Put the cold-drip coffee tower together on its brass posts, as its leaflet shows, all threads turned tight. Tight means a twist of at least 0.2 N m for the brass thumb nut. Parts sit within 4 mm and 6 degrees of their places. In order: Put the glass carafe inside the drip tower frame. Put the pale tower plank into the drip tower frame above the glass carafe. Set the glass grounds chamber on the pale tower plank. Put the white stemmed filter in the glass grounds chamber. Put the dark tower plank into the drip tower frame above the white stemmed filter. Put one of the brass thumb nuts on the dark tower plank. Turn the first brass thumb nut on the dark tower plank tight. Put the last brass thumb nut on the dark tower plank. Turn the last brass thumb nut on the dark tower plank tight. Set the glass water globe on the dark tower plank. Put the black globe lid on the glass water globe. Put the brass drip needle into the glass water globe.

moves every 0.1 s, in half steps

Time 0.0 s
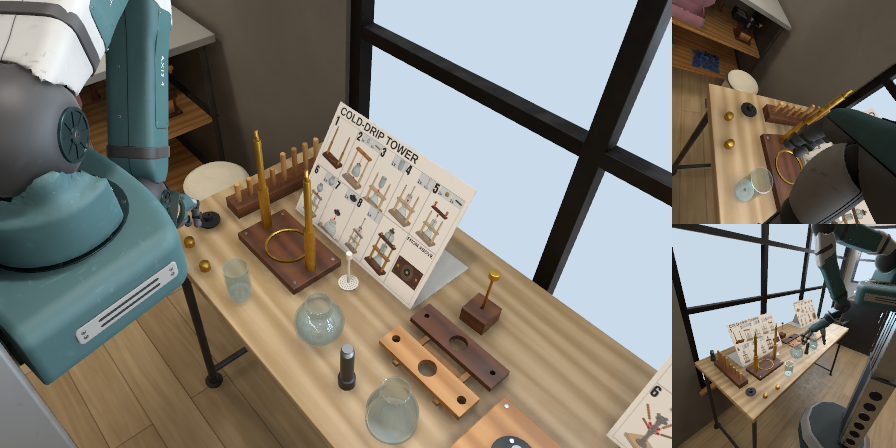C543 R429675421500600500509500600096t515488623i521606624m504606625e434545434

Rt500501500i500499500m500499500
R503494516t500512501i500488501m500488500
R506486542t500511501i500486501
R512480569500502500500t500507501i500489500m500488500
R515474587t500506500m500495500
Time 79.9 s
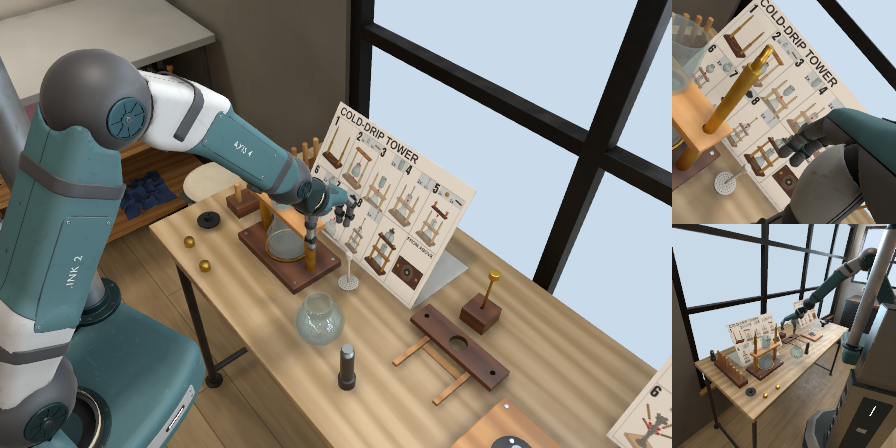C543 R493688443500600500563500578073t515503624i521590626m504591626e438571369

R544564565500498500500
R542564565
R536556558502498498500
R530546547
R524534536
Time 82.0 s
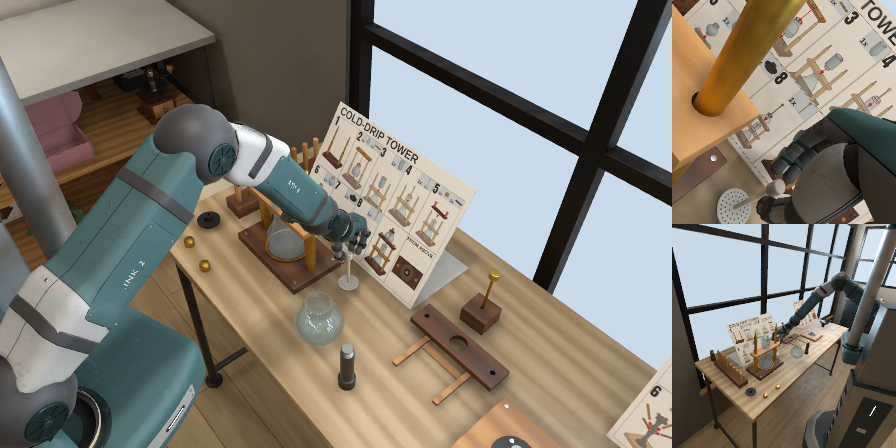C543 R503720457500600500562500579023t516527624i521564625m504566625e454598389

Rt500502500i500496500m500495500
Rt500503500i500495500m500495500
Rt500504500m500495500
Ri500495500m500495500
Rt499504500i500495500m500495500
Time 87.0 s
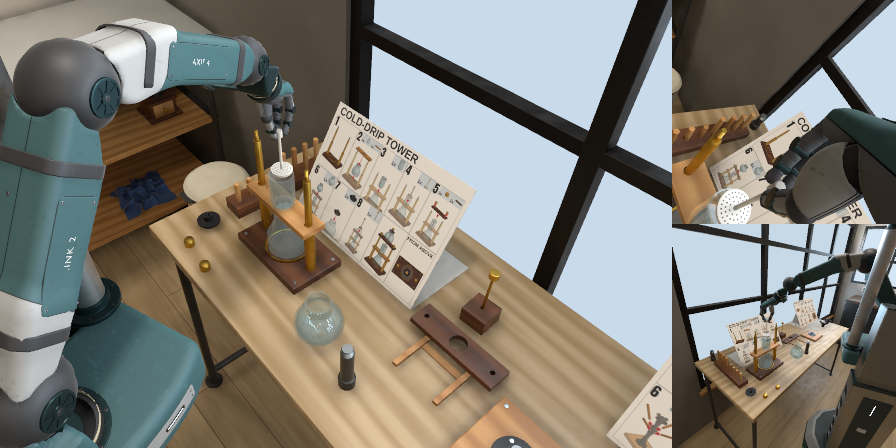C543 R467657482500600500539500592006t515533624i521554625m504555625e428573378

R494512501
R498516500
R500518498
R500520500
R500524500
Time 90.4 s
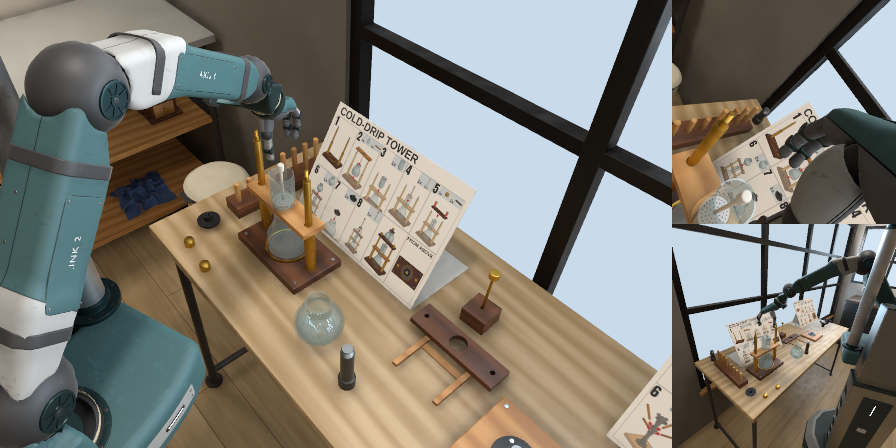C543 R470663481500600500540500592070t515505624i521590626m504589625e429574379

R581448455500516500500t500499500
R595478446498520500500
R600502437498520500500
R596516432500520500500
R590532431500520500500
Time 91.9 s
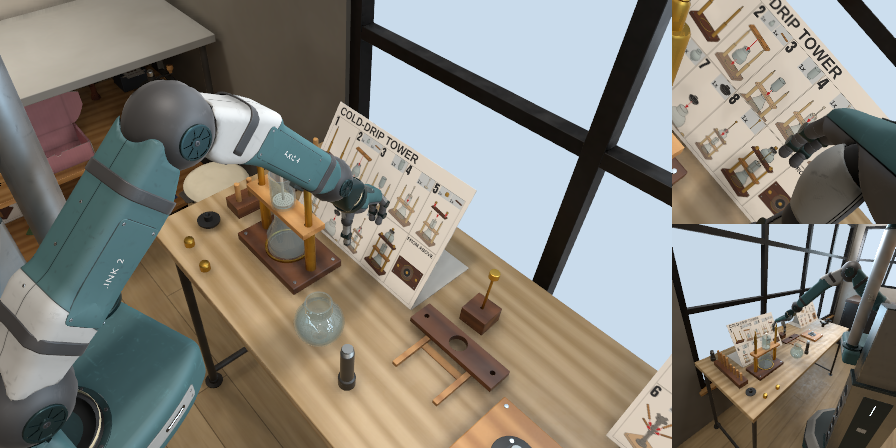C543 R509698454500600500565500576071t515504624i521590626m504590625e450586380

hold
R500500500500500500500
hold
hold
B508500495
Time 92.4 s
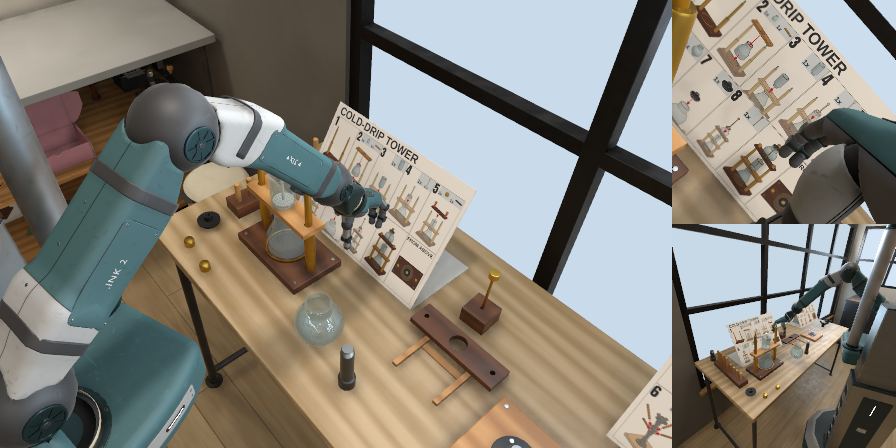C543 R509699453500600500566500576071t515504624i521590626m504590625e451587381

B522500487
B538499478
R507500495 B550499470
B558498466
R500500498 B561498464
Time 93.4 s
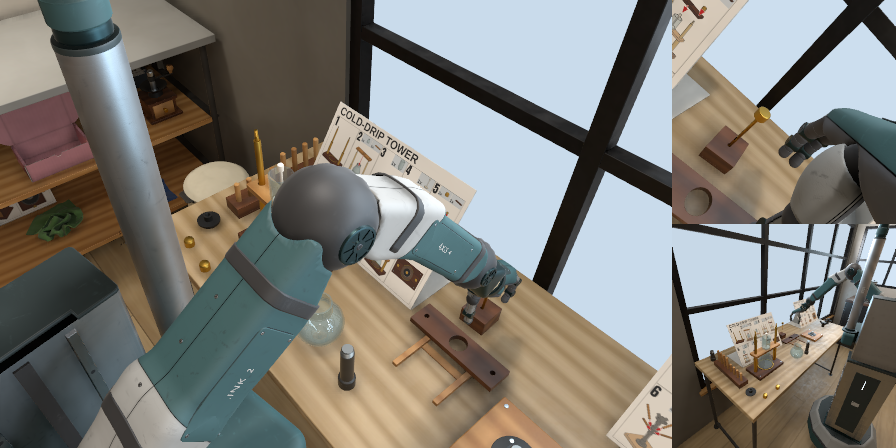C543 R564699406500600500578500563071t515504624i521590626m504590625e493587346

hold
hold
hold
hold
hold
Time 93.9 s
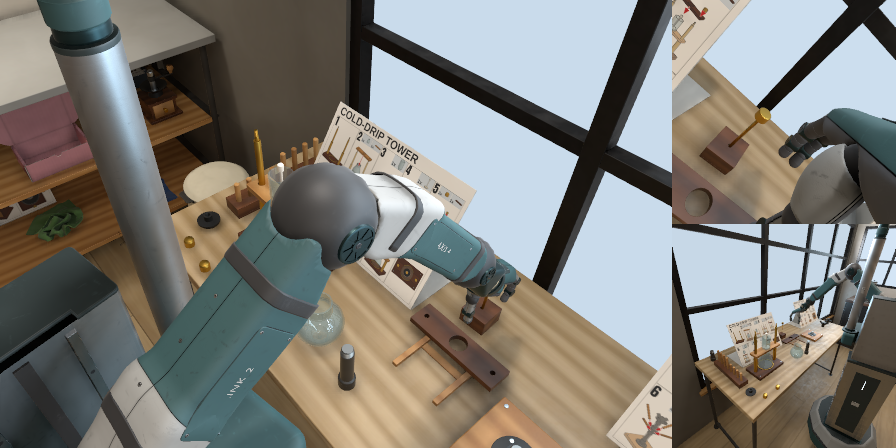C543 R563699407500600500578500563071t515504624i521590626m504590625e493587346

hold
hold
hold
hold
R500490500
R500484500
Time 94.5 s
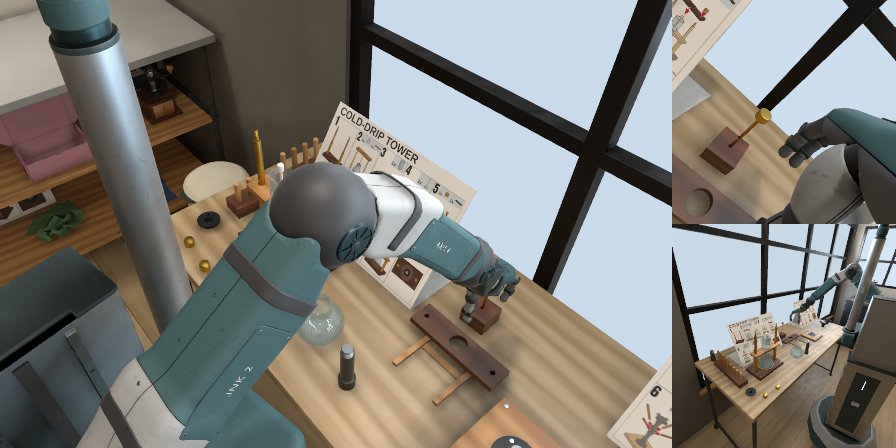C543 R563699407500600500578500563071t515504624i521590626m504590625e492586345

R500500500
R500526500
R502554500
R502574500
R500586498
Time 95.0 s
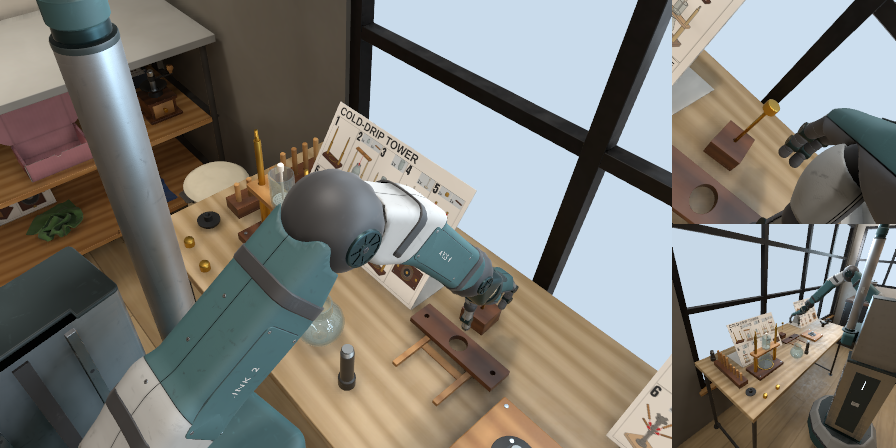C543 R563707407500600500578501563071t515504624i521590626m504590625e495591348

R498588498
R498576500
R500560500
R500534500
hold
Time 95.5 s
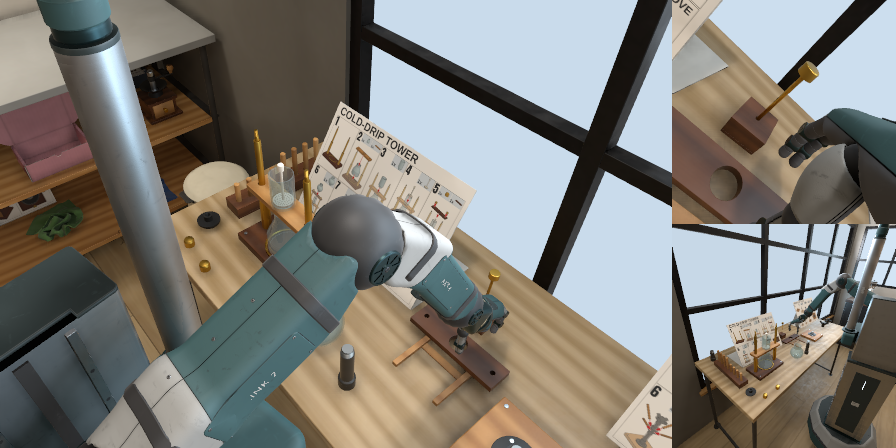C543 R563724407500600499578501563071t515504624i521590626m504590625e501602352

hold
hold
R497514505
R494532509
R492550510500498500500
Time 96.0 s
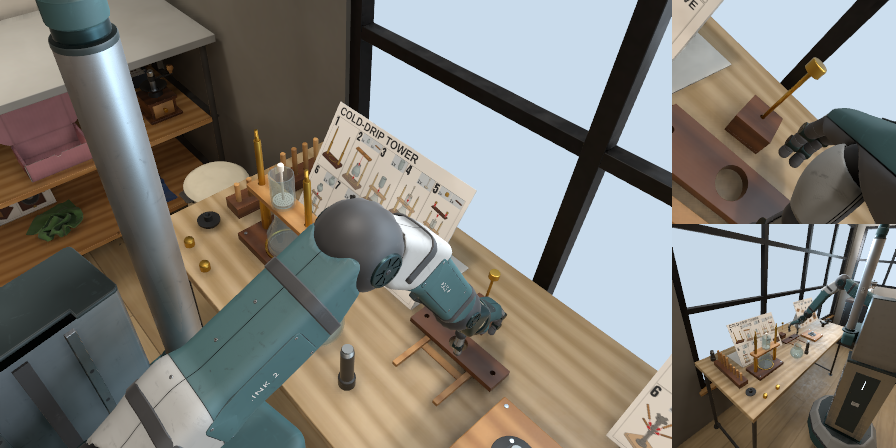C543 R562727408500600500578500563071t515504624i521590626m504590625e501605353

R495560505
R498556502
R500544500
R498524500
hold
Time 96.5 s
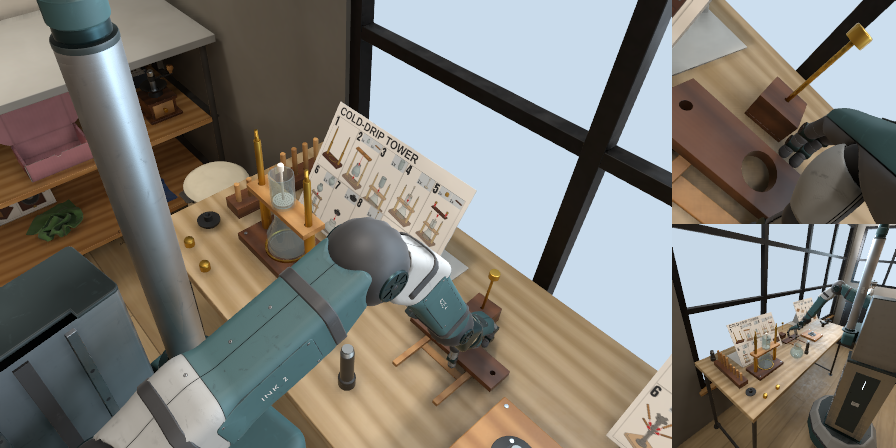C543 R562739409499600500577501564071t515504624i521590626m504590625e504614356

R500500500
hold
Rt500505500i500496500m500495500
hold
Rt500505500i500495500m500495500
Rt500504500i500495500m500495500
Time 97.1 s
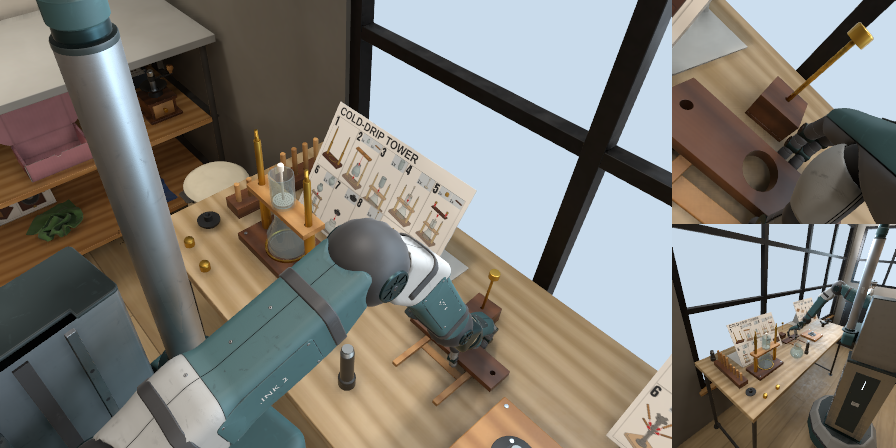C543 R562740409500600500577500564063t515508624i521586625m504585626e504614356

Rt500504500i500495500m500495500
Rt500504500i500495500m500495500
Rt500504500i500495500m500498500
Rt499500500i500499500m500499500
Rt500512499i500493499m500496499
Rt501525496i499485498m500491498
R500496500t502534493i499479496m500488497
R500478500
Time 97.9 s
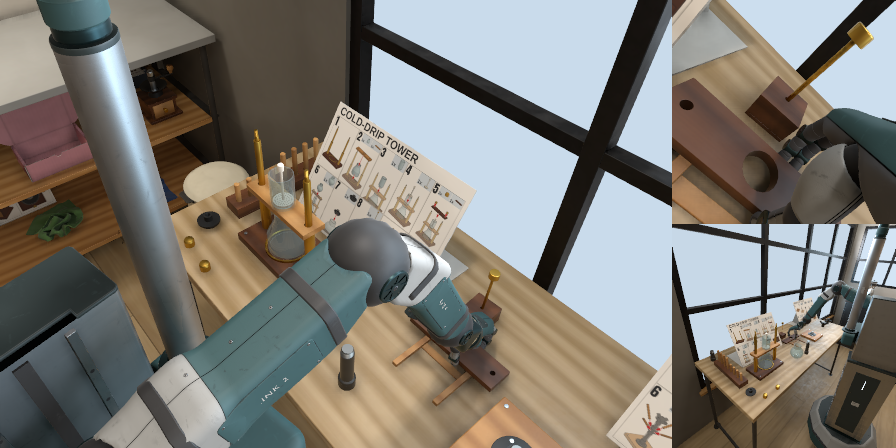C543 R562739409500600500577500564052t515513624i521580625m504580625e504614356

R500454500t503534492i500478496m501486497
R500428500
R500412500
R498396500
R498388500
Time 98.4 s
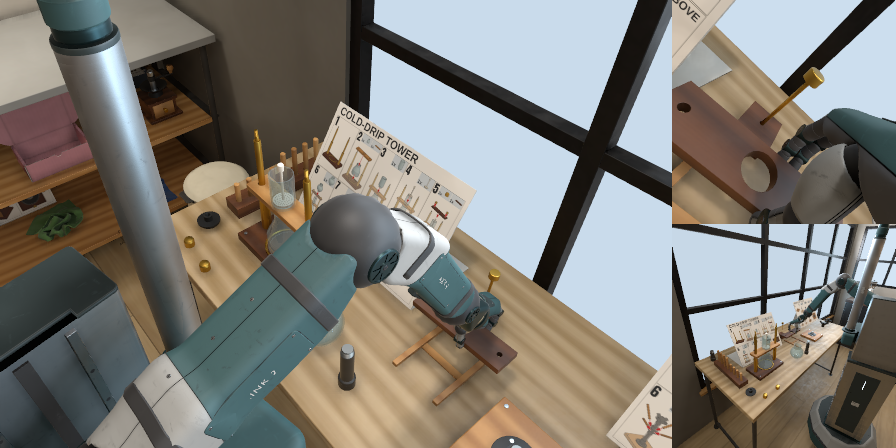C543 R562721409500600500577500564052t515513624i522579625m504580625e499600352

R500382500
R500382500
R500382500
R498384500
R500384500
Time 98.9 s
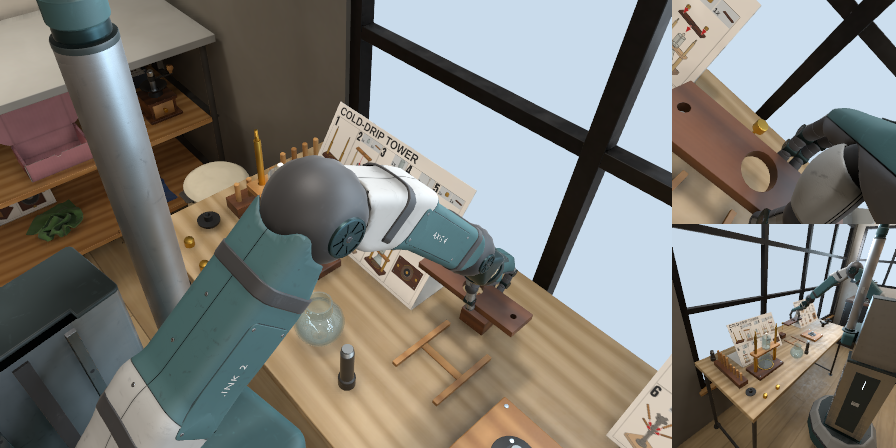C543 R562692409500600500577500564052t515513624i522579625m504580625e490583344

R500382500
R500384502
R498388500
R495402497
R490418492
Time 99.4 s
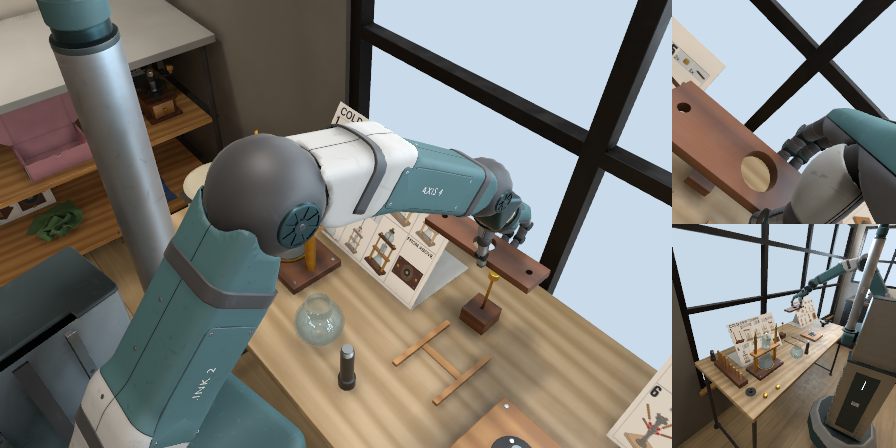C543 R561663409500600500577500564052t515513624i522579625m504580625e480572337

R483444485
R478466480
R483484485
hold
hold
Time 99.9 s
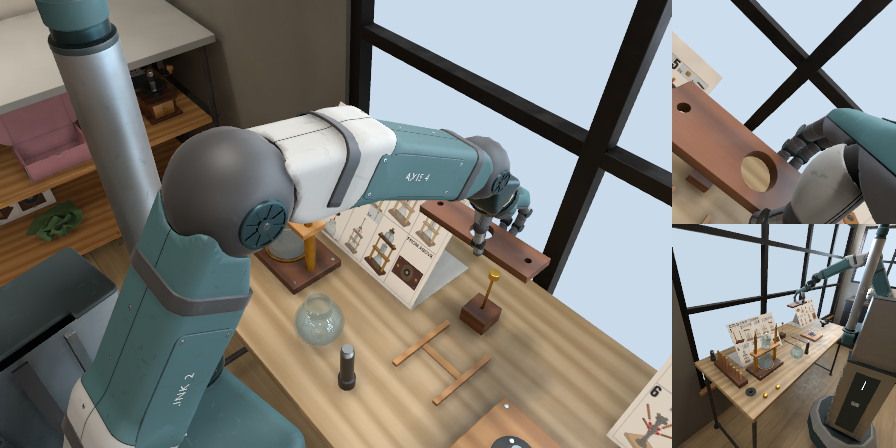C543 R558655405500600500577500564052t515513624i522579625m504580625e475568332

hold
Rt504534491
B495500501
B487500502
B476500500
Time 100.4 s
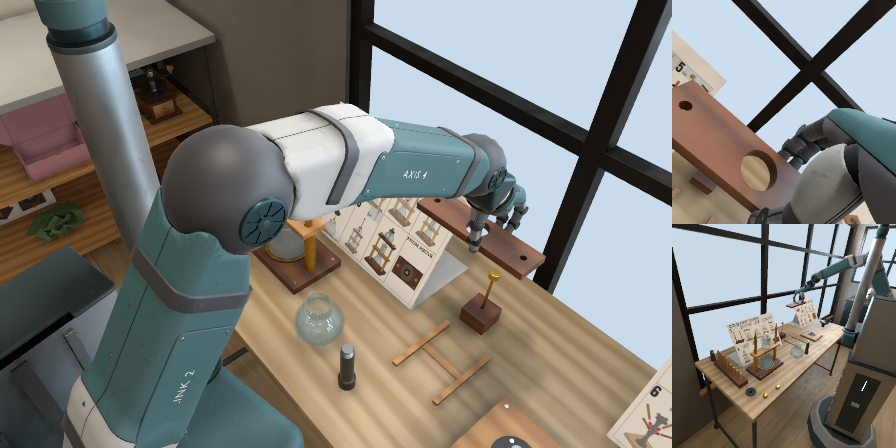C543 R555655408499600500576500565052t517513624i522580625m504580625e474568334

B466500498
B457501496
B450501497
B442501499
B436501502
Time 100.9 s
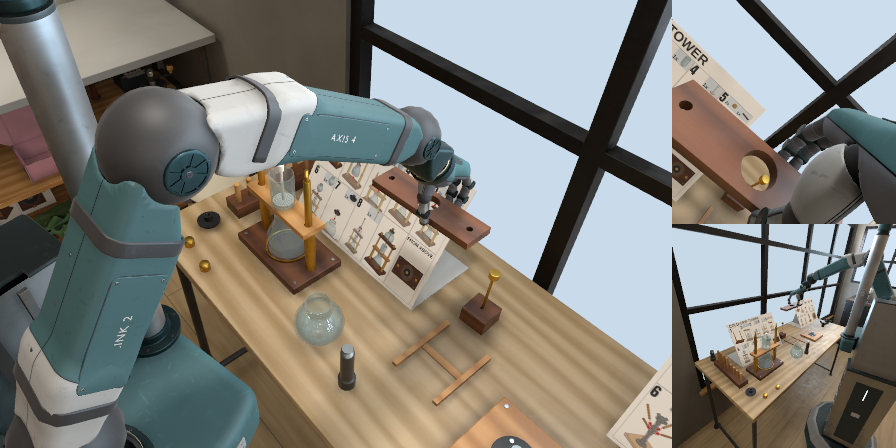C543 R536655424500600500575500566052t517513624i522580625m504580625e456568349

B432501503
B429501505
B427501507
B426501508
B427501509
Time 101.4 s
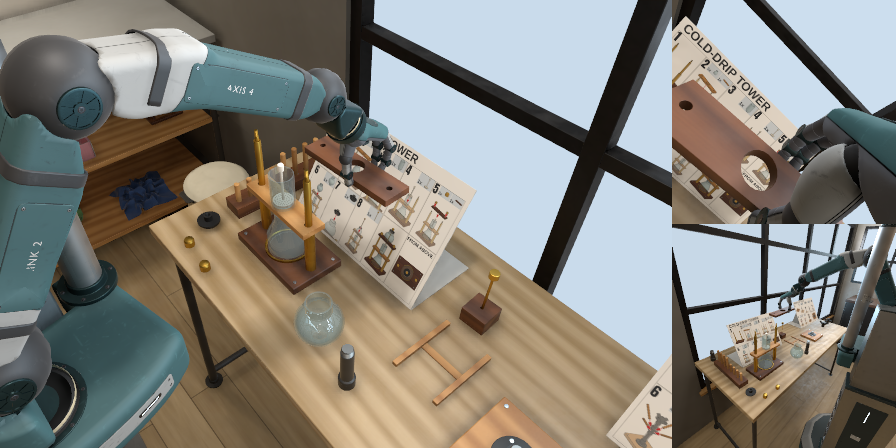C543 R505655449500600500574500567052t517513624i522580625m504580625e427568372

B430501509
B435501509
B440501509
B447501509
B454501509
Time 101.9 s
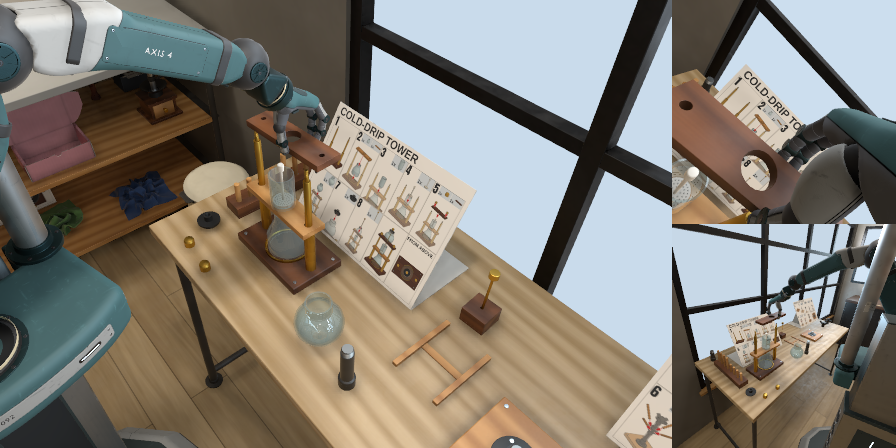C543 R477655472500600500572500569052t517513624i522580625m504580625e400568393

Rt501534492m500487497 B463501507
B473501506
B483501505
hold
hold
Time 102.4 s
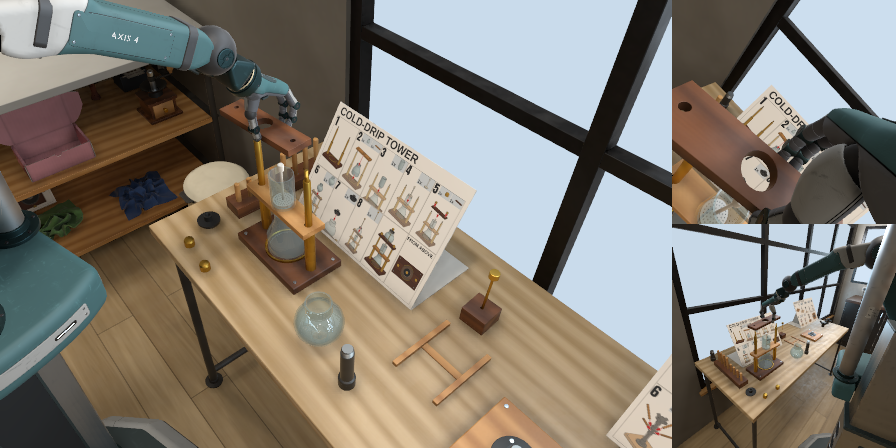C543 R464655481500600500571500570052t516513624i522579625m504580625e389568401

hold
hold
hold
hold
hold
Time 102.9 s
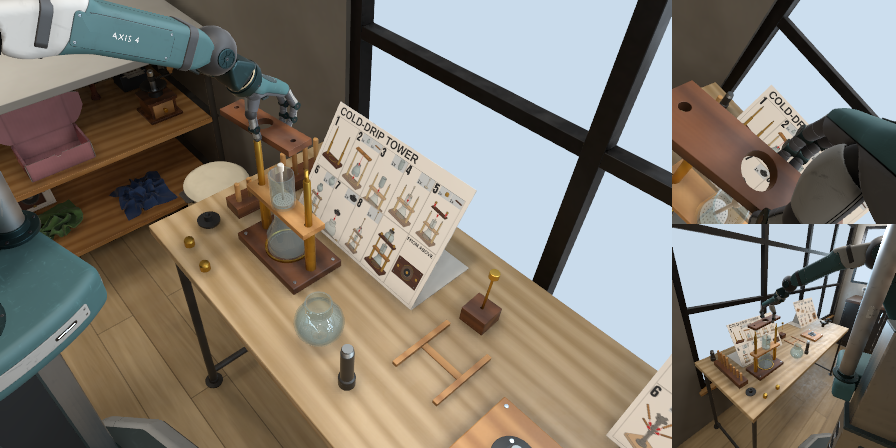C543 R465655481500600500571500570052t516513624i522579625m504580625e389568401

R513512493502506502500 B500500500
R526524487502510502500
R533530483503512504500
R530526486504510501500
R518516490504508501500
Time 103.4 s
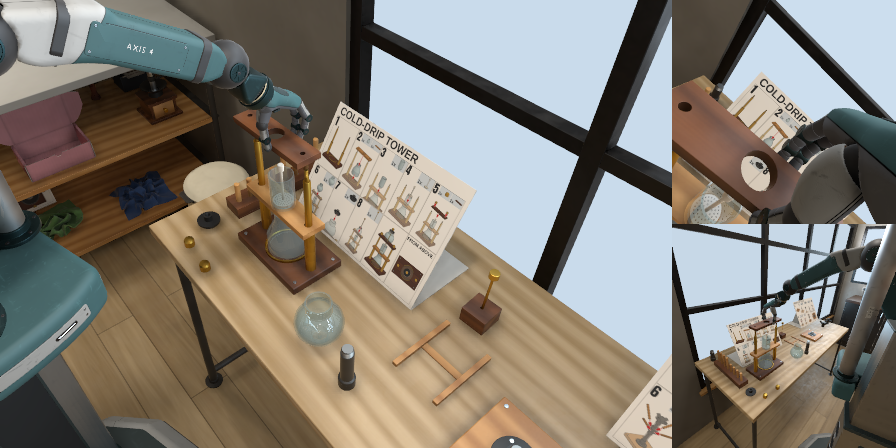C543 R471660478498600502576500565052t516513624i522579625m504580625e393570402

R509508492
hold
R502500498500500500500
hold
hold
R498504500
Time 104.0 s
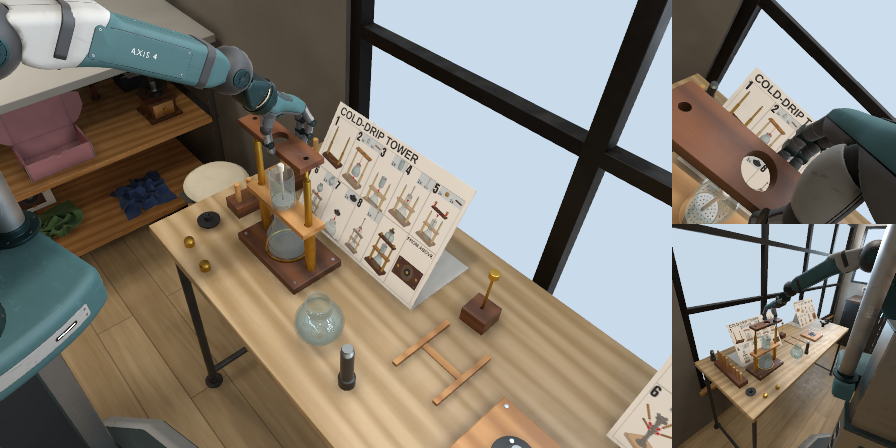C543 R472661477498600503577500563052t516513624i522579625m504580625e394570402

R498508500
R498510500500498500500
R500506500
hold
R500500500500500500500
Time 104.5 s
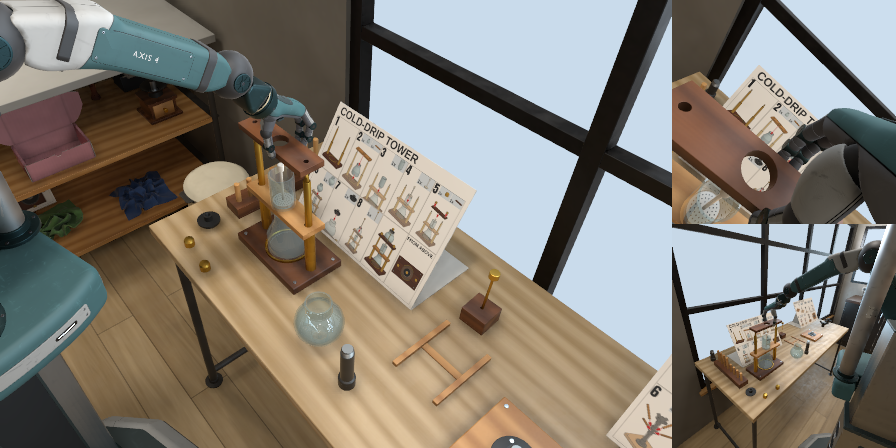C543 R472664477498600502577500564052t516513624i522579625m504580625e394571402

hold
hold
R498498500
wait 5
R498500500
R498506500
R498514500
R500518500
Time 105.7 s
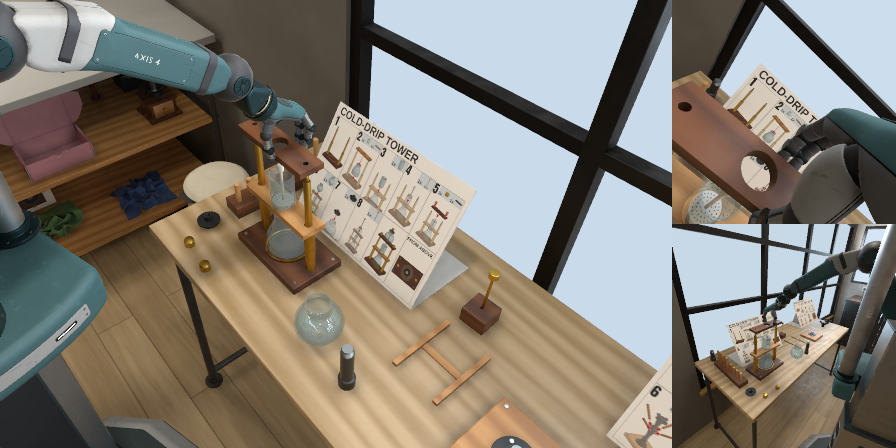C543 R472665478498600502577500564052t516513624i522579625m504580625e395571403

R500520500
R500522500
R498526500t503534492i498477495
R498524500
R498520498
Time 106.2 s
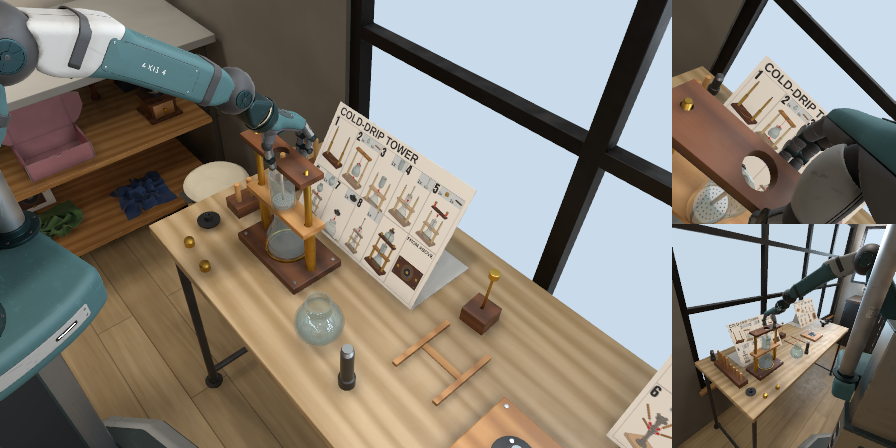C543 R472671478498600502577500564052t516513624i521579625m504580625e397573404

R500512498
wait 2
R500500500t501518498i500488499m500493499
R500498500t500501500i500500501m500499500
Rt500498500i500502500m500502500
Rt500497500i500504500m500504500
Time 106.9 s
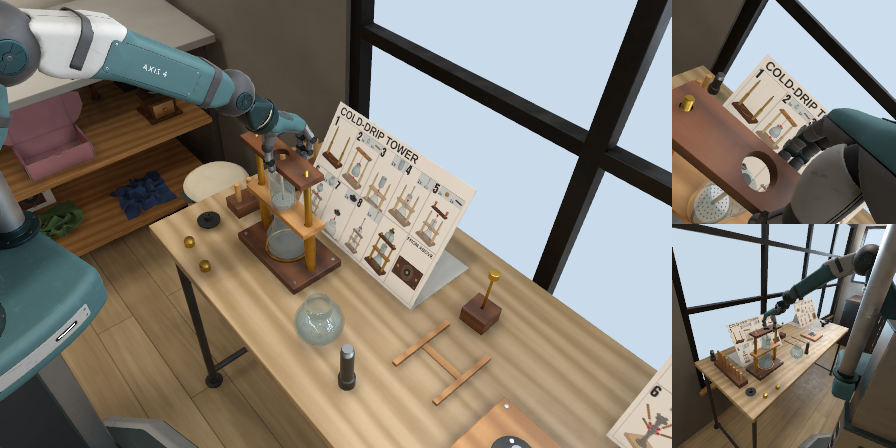C543 R472672478498600502577500564056t516510624i521582626m504582626e397573405

Rt500490499i500510499m500510499
Rt500489500i500511500m500511500
Rt500494500i500505500m500505500
R500496500t500500501
R500480498t500503500
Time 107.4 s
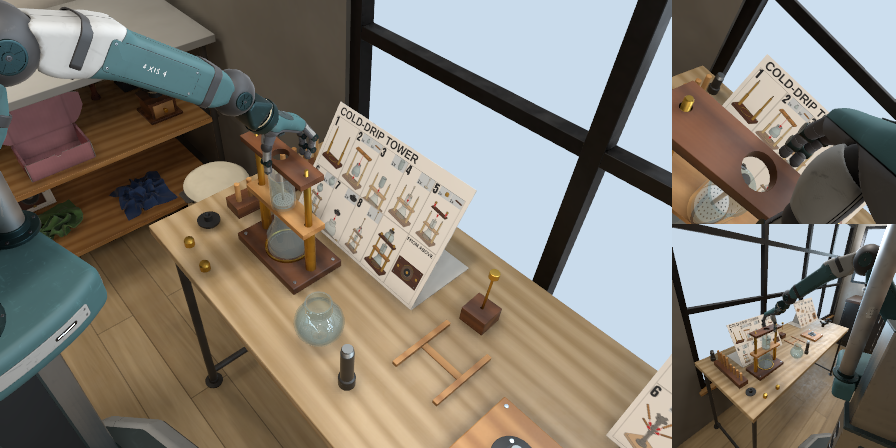C543 R472671478498600502577500564073t515502625i521590626m504590625e397573405

R498462498
R494438499
R488424500500498500500
R469426498500496500500
R449442498498492500500
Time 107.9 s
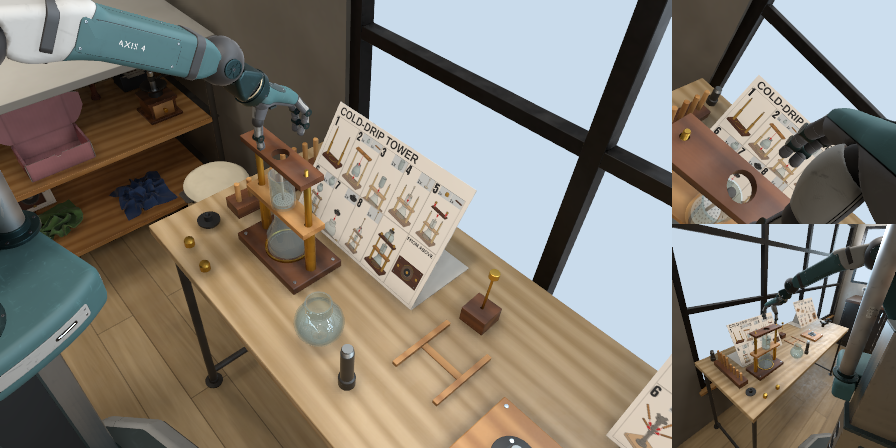C543 R467656477498600503576500565071t515504624i521590626m504590625e391568400

R426472497498488500500
R409500496498486500500
R396524492500484500500
R394538489500484498500
R394548482498484500500
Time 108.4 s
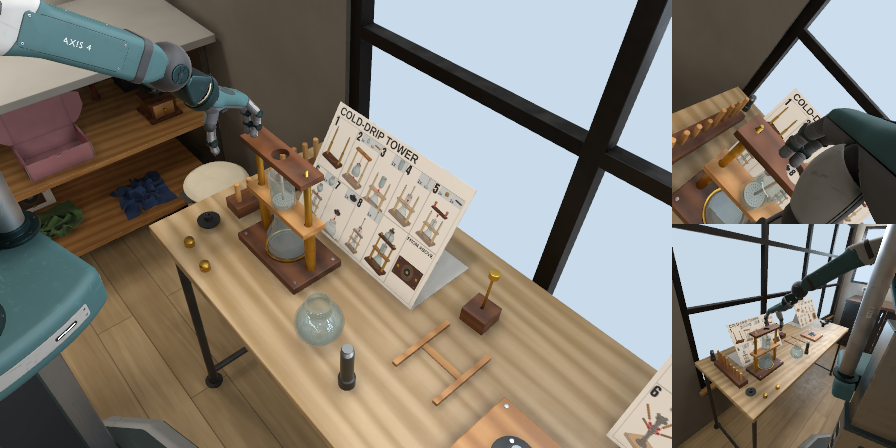C543 R444659475500600502566499575071t515504624i521590626m504590625e379562393

R398556480498484500500
R406566478498484500500
R416578480498486500500
R434592485498490500500
R449604488500492500500
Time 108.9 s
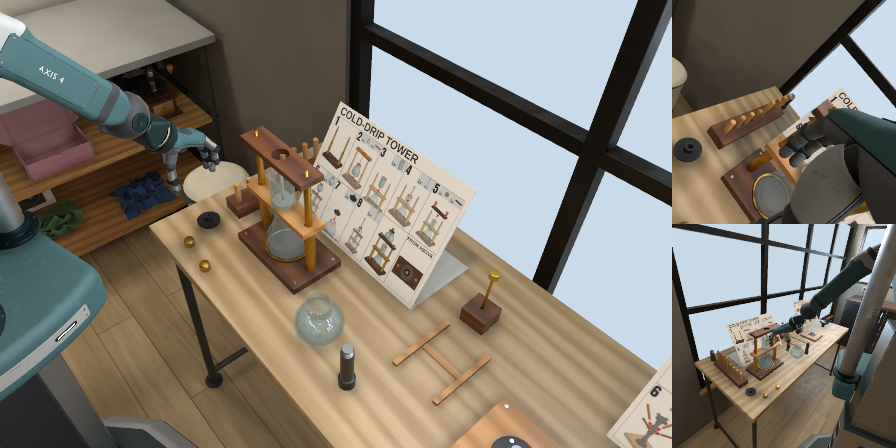C543 R423679470500600500557500582071t515504624i521590626m504590625e375561394

R466610493500494500500
R479612496
R492614500
R496614501
R498604500
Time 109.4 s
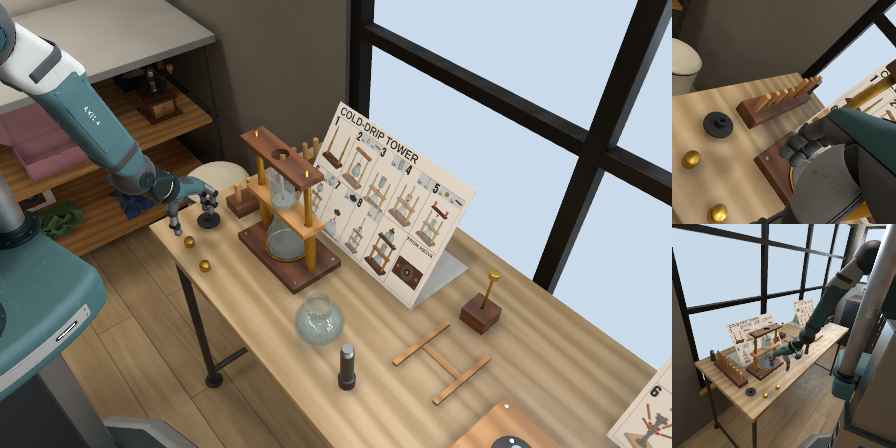C543 R420708469500600500556500583071t515504624i521590626m504590625e386572412

R500592498
R500574498
R500556500
R500530500
hold
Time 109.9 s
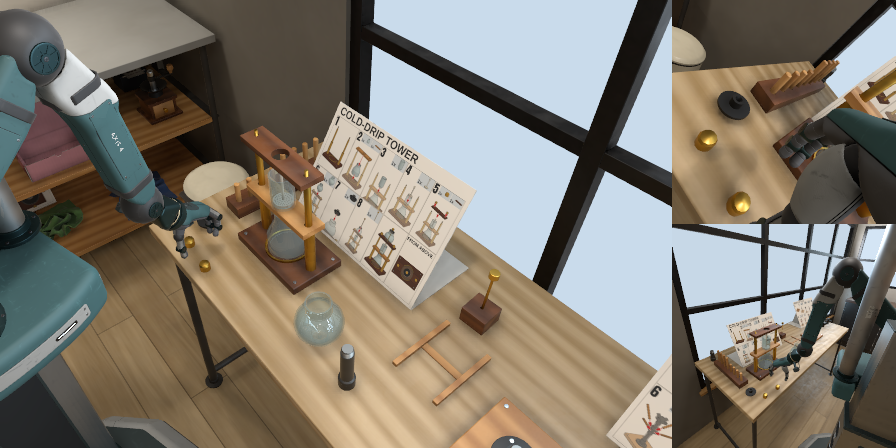C543 R420722469500600500556500583071t515504624i521590626m504590625e394585423

R500500498
hold
R500502500t500506500i500495500m500494500
R500514500t500512500i500489500m500488500
R500528500t500512500m500488500
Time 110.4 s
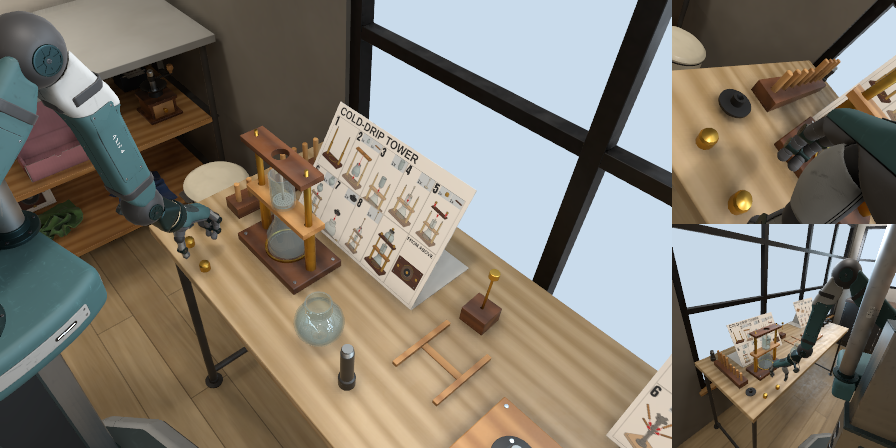C543 R420724469500600500556500583056t515511624i521583626m504582625e394586424

R500544502t500511500i500489500m500490500
R498554502t500503500i500495500
R498558500t500502500i500495500m500497500
R500556500t500499500i500498500
R500546500t500505499i500494499m500497499
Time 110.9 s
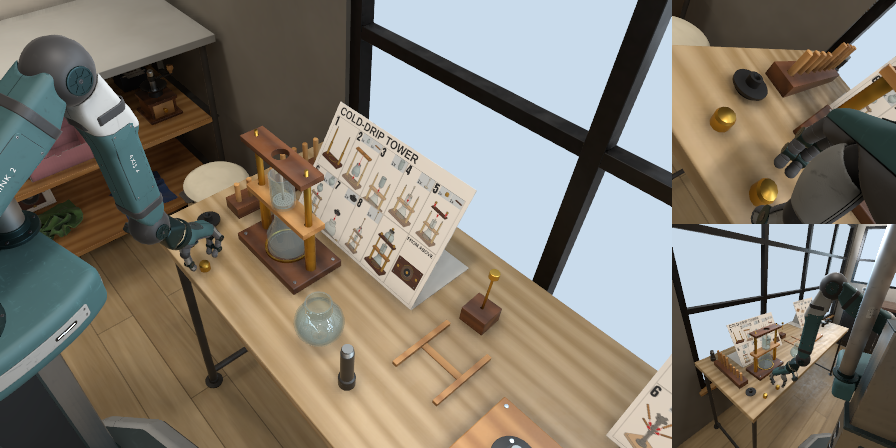C543 R420738469500600500556500583042t516517624i521574626m504574625e398597430

R500534500t499502500i500499500m500499500
R500518500t500505499i500497499m500498499
Rt500500501i500502500m500501500
Rt500499500
hold
Rt500505500i500496500m500496500
